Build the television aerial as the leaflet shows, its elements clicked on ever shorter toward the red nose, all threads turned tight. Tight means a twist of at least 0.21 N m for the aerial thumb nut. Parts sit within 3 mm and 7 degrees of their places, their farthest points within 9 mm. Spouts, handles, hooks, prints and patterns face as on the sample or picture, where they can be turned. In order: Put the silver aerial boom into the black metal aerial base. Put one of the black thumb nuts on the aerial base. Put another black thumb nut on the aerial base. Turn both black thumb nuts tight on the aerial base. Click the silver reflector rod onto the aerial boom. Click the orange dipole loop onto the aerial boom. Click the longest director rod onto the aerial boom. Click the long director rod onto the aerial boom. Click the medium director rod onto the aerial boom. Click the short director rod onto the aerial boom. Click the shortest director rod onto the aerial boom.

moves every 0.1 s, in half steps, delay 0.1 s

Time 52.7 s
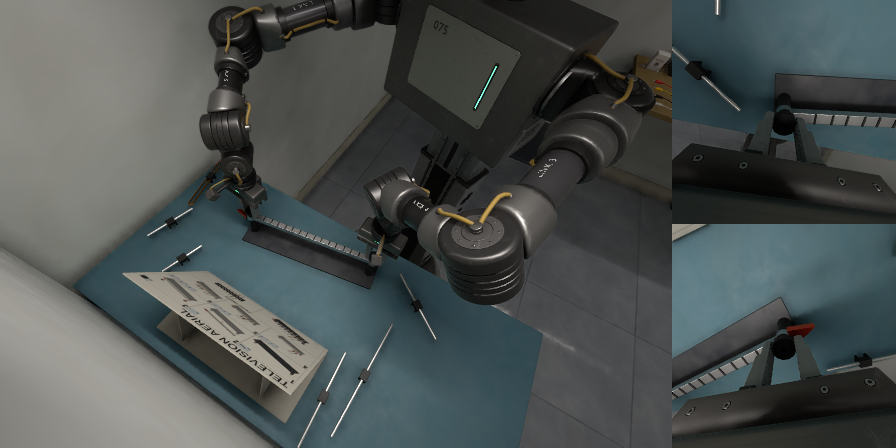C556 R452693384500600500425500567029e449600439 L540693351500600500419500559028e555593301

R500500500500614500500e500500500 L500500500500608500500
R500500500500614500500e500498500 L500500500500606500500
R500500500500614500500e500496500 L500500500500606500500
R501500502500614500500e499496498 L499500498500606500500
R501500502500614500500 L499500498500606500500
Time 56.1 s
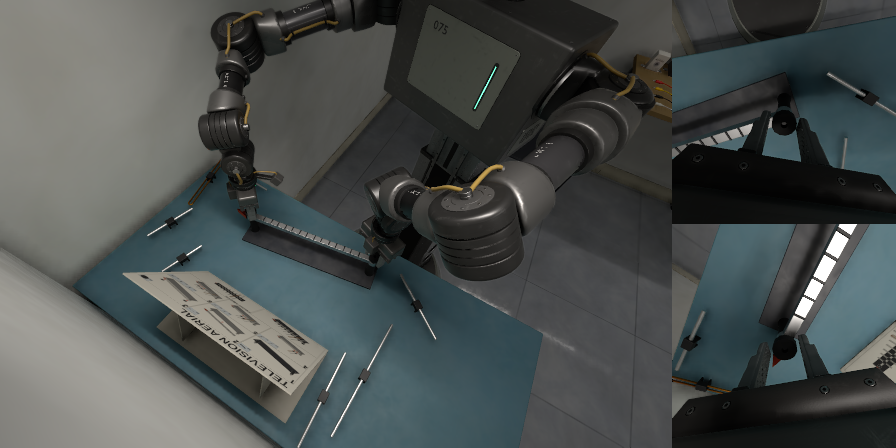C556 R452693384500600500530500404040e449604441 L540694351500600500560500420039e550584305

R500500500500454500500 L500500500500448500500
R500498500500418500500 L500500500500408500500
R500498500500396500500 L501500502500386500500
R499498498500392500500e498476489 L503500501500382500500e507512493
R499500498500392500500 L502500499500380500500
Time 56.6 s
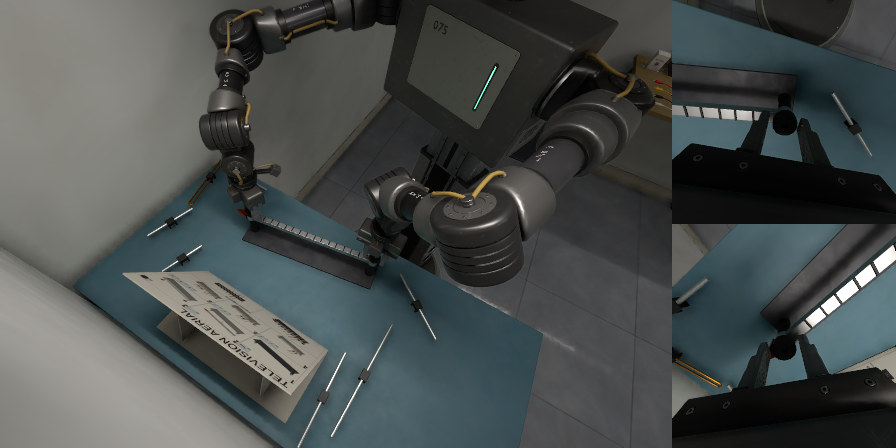C556 R452693384500600500570500429040e449602440 L540694351500600500592500461039e551587304

R500500500500392500500 L500500500500382500500
R501500502500392500500 L501500502500380500500
R500500500500392500500e499472491 L501500502500380500500
R500498500500392500500 L500498500500382500500
R500498500500392500500 L500500500500382500500e505510497
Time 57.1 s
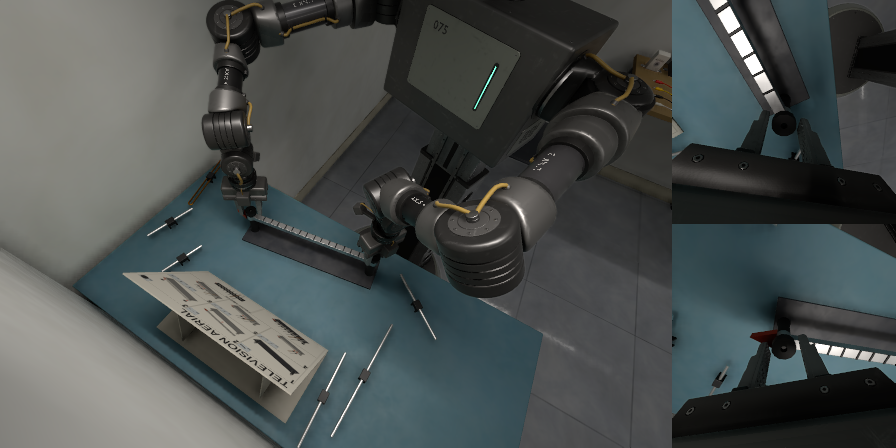C556 R452693384500600500597500523040e449594437 L540693351500600500574500567039e554591301

R500500500500392500500 L500500500500380500500
R500500500500394500500 L500500500500382500500
R501500502500394500500 L500500500500382500500
R500498500498392501500e502472484 L500500500500380500500
R502500499498392501500 L500500500500380500500
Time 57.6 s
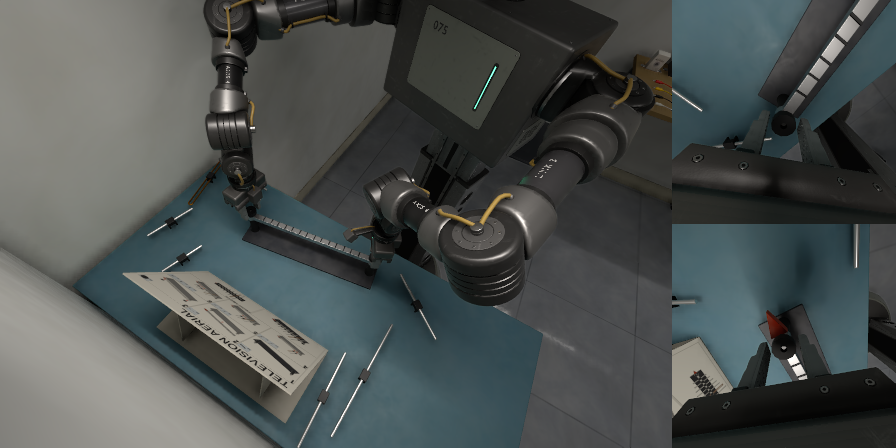C556 R452693384500600500548500588040e449591435 L540693351500600500491500600039e556594300

R500500500500392500500 L500500500499382498500e501510502
R501500502500392500500 L501500502499382498500
R500498500500392500500e502490492 L501500502500382500500
R500500500500392500500e502496499 L502500499498382501500
R500500500500394500500e500502500 L500500500500382500500
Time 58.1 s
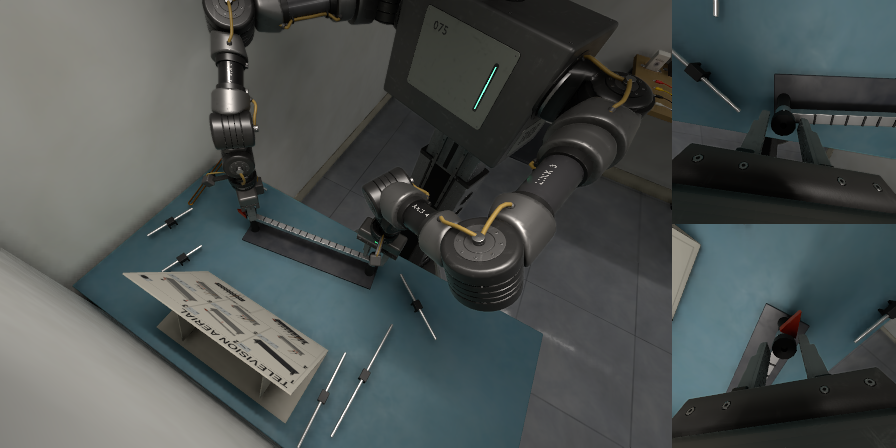C556 R452693384500600500457500590040e450585432 L540694351500600500410500543039e557597300

R500500500500392500500e499504503 L500500500500380500500
R500500500500392500500 L501500502500380500500e500502500
R500500500500392500500e499502503 L500498500500382500500e492484503
R500498500500392500500 L500498500500384500500
R499500503500392500500e498506504 L500500500500382500500
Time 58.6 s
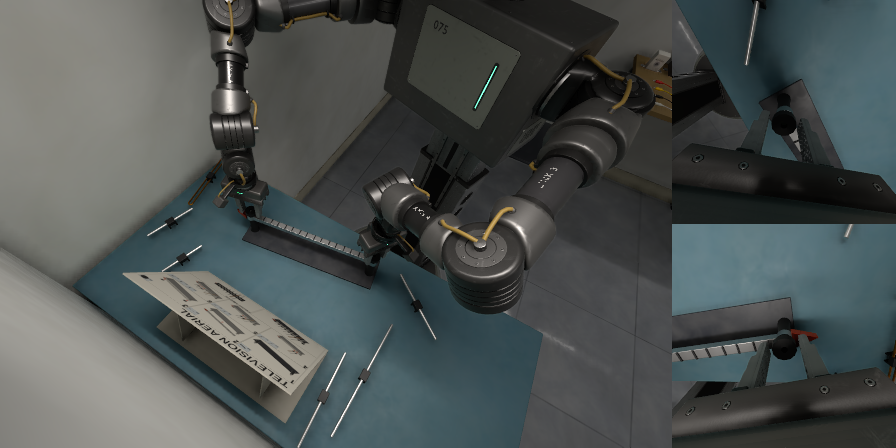C556 R452693384500600500402500519040e450585431 L540693351500600500416500445039e558598299

R500500500500392500500 L500500500500380500500
R500500500500394500500e498504504 L502500499500380500500e504510499
R502498499500402500500 L500500500500392500500
R500500500500438500500 L500500500500432500500
R500500500
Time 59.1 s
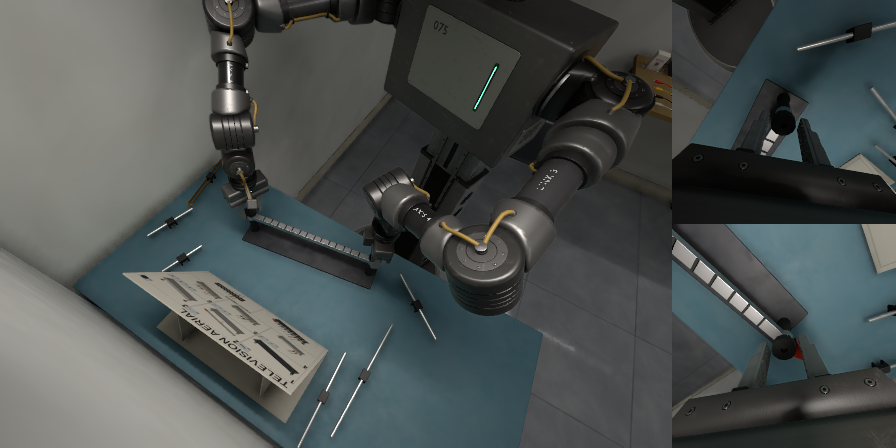C556 R452693384500600500425500434040e450585432 L540693351500600500502500400039e559600299

hold
hold
L501500502
hold
hold
R499500503
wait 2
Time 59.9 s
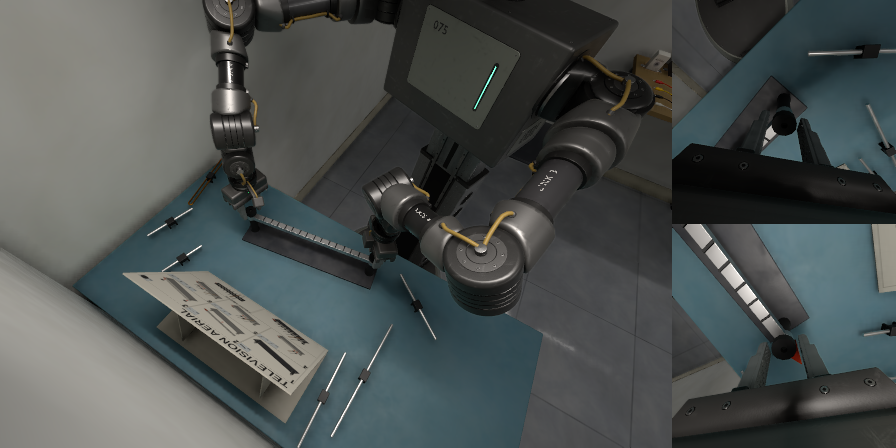C556 R452693384500600500432500426040e450584432 L540693351500600500513500401039e559601299

hold
R500500500500500500461 L500500500500500500461
hold
hold
hold
hold
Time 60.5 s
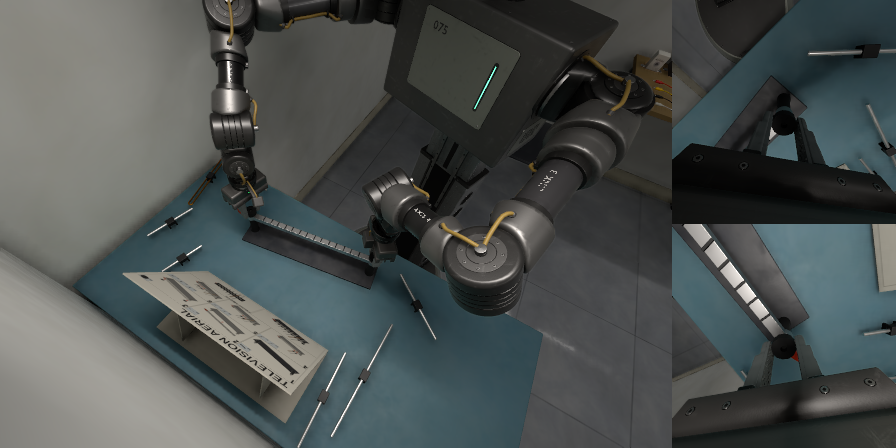C556 R452693384500600500432500426030e450584432 L540694351500600500513500401030e559601299

hold
R500498500500508500500 L500500500500510500500
R502500499500546500500 L500500500500550500500
R502500499500584500500 L500500500500592500500
R502500499500604500500 L500500500500614500500e492484503
R502500499500610500500 L500500500500620500500
